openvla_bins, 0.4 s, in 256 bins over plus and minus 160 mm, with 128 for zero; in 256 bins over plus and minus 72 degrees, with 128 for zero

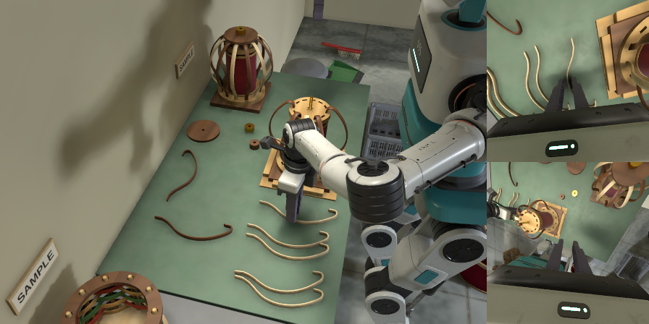R 200 -397 1304, -1 87 49, 11 -49 87, 24. L 125 129 1222, 1 74 68, 42 -62 67, 20. Base. Camera 958, -1 -73 -68

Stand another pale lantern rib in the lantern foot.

128 128 128 128 128 128 47 128 138 138 128 128 128 41 128 128 128
